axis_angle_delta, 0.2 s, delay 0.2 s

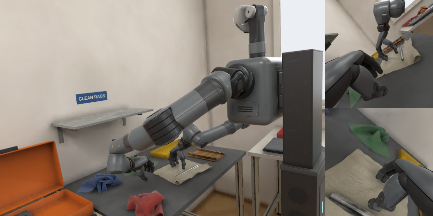R 464 61 28, -4 -1 -100, 100 -5 -4, 55, tips 17 11 124, 27 81 125, 6 83 125, -16 83 121. L 464 281 61, 12 -47 -88, -22 85 -48, 33, tips 16 -22 124, 26 -72 124, 6 -72 124, -15 -72 121. Base. Camera -297 927 502, 69 -71 -13, -72 -69 -8

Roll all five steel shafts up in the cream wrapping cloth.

right position: -1.1 -1.2 3.3; rotation: 0.03 -0.29 0.96 8.1; gripper: 5.5; thumb: 0.0 0.0 0.0; index: 0.0 0.1 0.0; middle: 0.0 0.0 -0.1; ring: 0.0 0.0 0.0
left position: -0.8 -0.6 0.0; rotation: 0.00 0.00 -1.00 1.6; gripper: 4.0; thumb: 0.0 0.3 0.0; index: 0.0 -0.3 0.0; middle: 0.0 -0.3 0.0; ring: 0.0 -0.3 0.0
base: 0.0 0.0 0.0
